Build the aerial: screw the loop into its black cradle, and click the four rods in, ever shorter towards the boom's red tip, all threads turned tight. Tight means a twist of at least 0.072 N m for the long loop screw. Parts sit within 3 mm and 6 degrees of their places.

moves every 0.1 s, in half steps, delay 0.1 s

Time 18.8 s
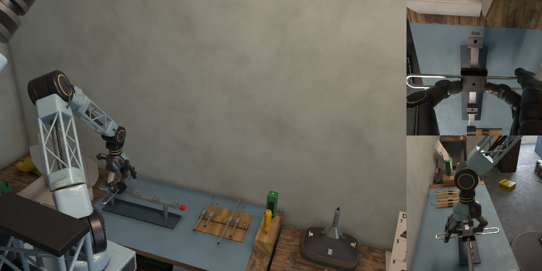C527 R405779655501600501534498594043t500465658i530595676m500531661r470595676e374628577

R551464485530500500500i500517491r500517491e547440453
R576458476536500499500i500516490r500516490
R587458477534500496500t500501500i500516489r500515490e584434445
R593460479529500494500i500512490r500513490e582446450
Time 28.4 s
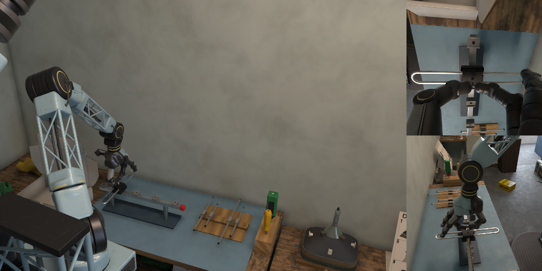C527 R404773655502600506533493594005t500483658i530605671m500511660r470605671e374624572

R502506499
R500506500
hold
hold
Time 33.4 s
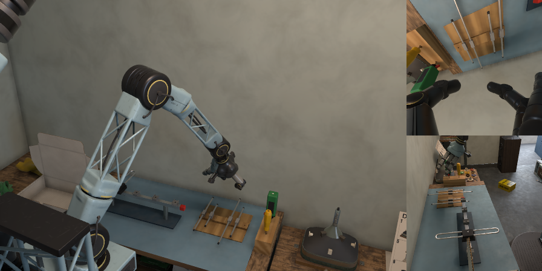C527 R538753627525589539424493564053t500460662i530625657m500537664r470625657e466611538

R562498485506484495500e557516459
R563498483505484493500e560520455
R567500485505484493500e566524450
R577500483506484495500e572530444
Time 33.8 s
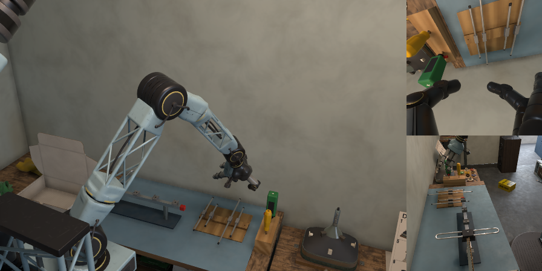C527 R550752624524587544417495555053t500460662i530625657m500537664r470625657e475614531

R585500481508482494500e577538440
R590500478509482491500
R594502478507484492500
R583500481501484502500
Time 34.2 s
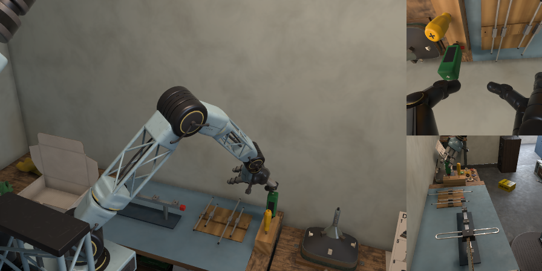C527 R567752620522583551410497544053t500460662i530625657m500537664r470625657e490621520

R562500490492484515500
R536498495491490514500
R512500498
hold
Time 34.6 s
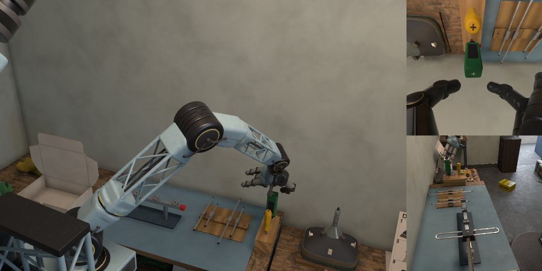C527 R581753618511586550406493534053t500460662i530625657m500537664r470625657e501631517

R498498501500500500500
hold
R500500500
hold
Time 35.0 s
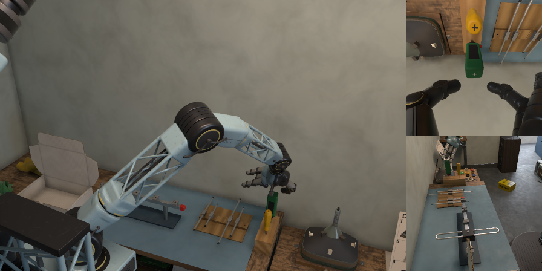C527 R581752617511586549406492534053t500460662i530625657m500537664r470625657e501631517

R498514501
R498534505500498500500
R497546506
R497546506500498500500
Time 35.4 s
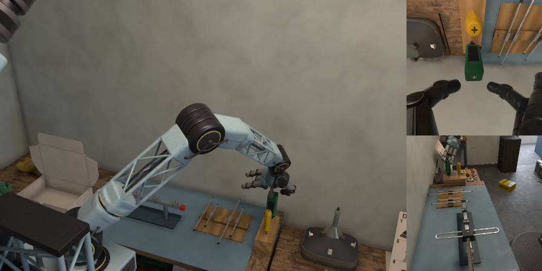C527 R581756618511586550406492533053t500460662i530625657m500537664r470625657e503632518

R497538504
R499530503
R500520500
R500512500
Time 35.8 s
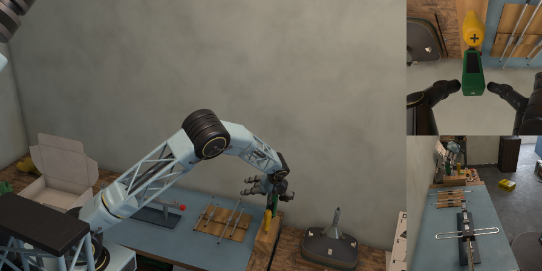C527 R581765619510586550406492532053t500460662i530625657m500537664r470625657e506637519

hold
hold
hold
Rt500503496m500498496
Rt500507496m500495496
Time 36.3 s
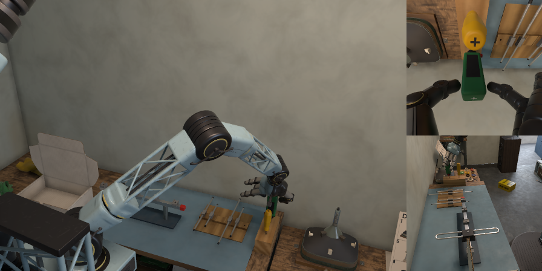C527 R581766619510586550406492532052t500461661i530625657m500536663r470625657e507638519

Rt500510497m500492497
Rt500510498m500490499
Rt500496502m500494499
Rt500495502m500498498
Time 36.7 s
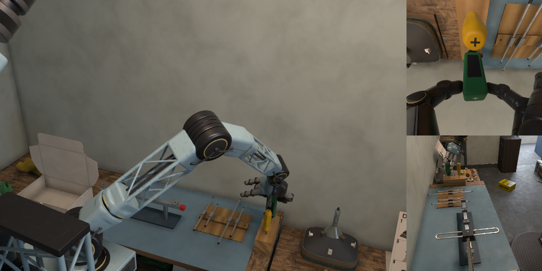C527 R581766619510586550406492532039t500467659i530625657m500529661r470625657e507638519

Rt500502500i500495504m500489495r500496503
Rt500512496i500493506m500482491r500493506
Rt500516494i500493506m500479490r500493506
R500494500i500492506m500481491r500492506
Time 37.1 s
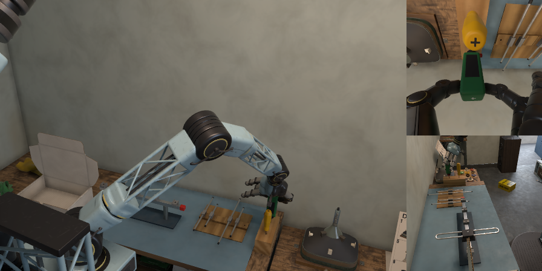C527 R581766619510586550406493532036t500466660i530619662m500525658r470619662e507638519

R499482498t500518490i500492506m500477490r500492506
R499460498i500492506r500492506e479476504
R497434499i500492505r500492505e470464502
R491408505i500492505m500476490r500492505
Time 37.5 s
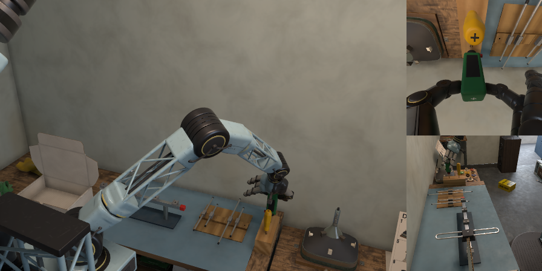C527 R581761619510586550406492532035t500467659i530611668m500526659r470611668e505636519

R477402503t500516492i500492505r500492505
R445420511i500492505r500492504
R417446519
R401468522
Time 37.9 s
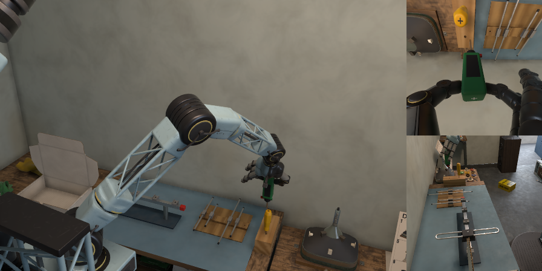C527 R572743620510586550406493532036t500467659i530601674m500526659r470601674e495625518

R397478522r500495502
R394482522
R392480523
R392480523e434462512
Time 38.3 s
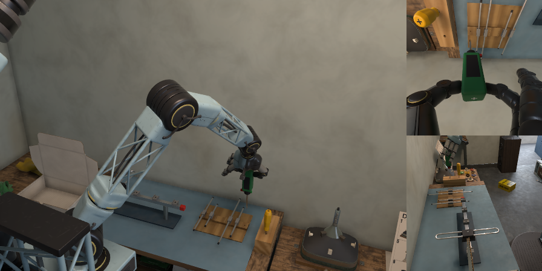C527 R550738625511586550406493533036t500467659i530599675m500526659r470596676e482614518

R395482523e433464515
R395482523
R394480522
R394480522
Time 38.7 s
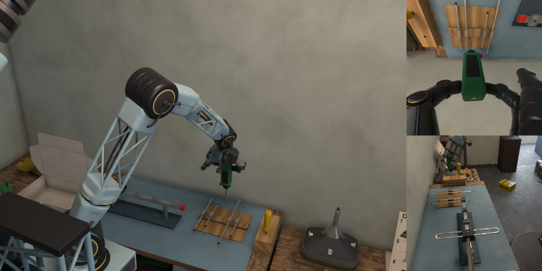C527 R524734631511586550406493533036t500467659i530599675m500526659r470595676e464604520

R392482523
R394482522
R394482522
R395480523
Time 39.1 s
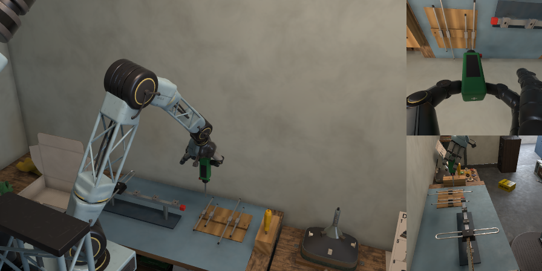C527 R504731635511586550406493533036t500467659i530599675m500526659r470595676e453600521

R395480523
R394482522498498501500
R394482522
R397484522
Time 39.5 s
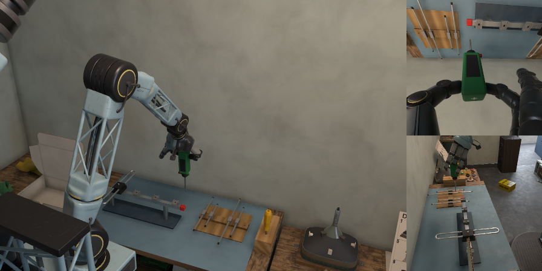C527 R478727641510586549406493532036t500467659i530599675m500526659r470595676e436595522

R397484522
R397488522t500517491e469494496
R395488523e479496495
R395490523501500502500e482498500
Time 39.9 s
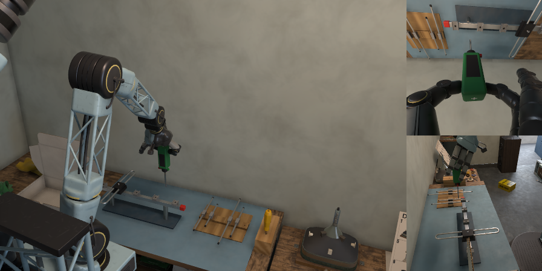C527 R455724645511586549406493532036t500467659i530599675m500526660r470595676e428594522

R392492523e484500504
R396496521e489502510
R400498521e490502515
R403498521
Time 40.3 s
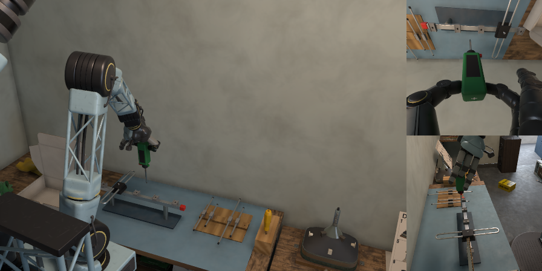C527 R433724650510586549406493532036t500467659i530599675m500526660r470595676e425594523

R403498521
R400498521
R402498520
R420506515
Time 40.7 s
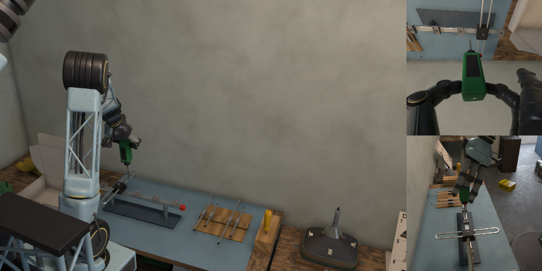C527 R414724654510586549406493532036t500467659i530599675m500526660r470595676e421595527

R448518509
R477518503
hold
hold
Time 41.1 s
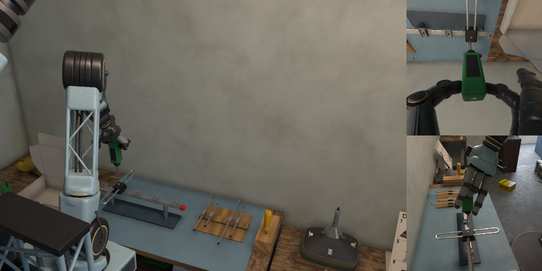C527 R404727656510586549406493532036t500467659i530599675m500526660r470595676e418596533

hold
hold
R499504498501500502500
R497512495502500504500
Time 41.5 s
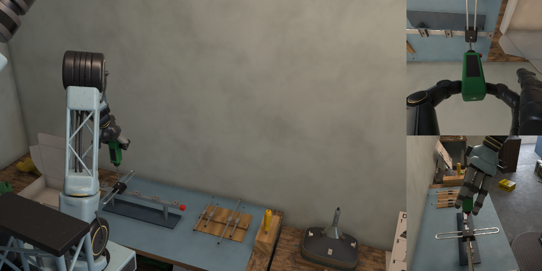C527 R404727656510586550406492532036t500467659i530599675m500526660r470595676e418596533

R498514496502500504500
R500508500
R501506502t500517490m500476490
R501506502
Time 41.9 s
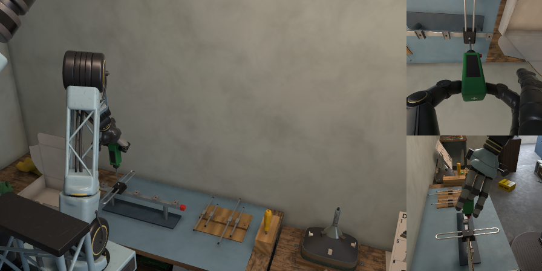C527 R404729656508586551406490532036t500467659i530599675m500526660r470595676e418596534

R502506504
R501504502
R501504502
R501504502
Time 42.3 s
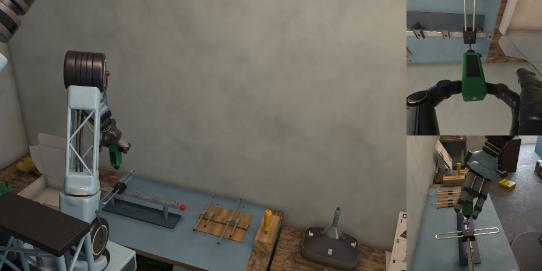C527 R404731657508586551406490532036t500468658i530599675m500527660r470595676e418597535

R501506502
R500506500
R500506500
hold
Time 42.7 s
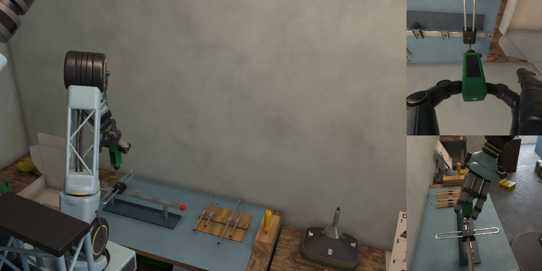C527 R404732657508586551406490532036t500468658i530599675m500527660r470595676e418597536

R502508499
hold
hold
hold
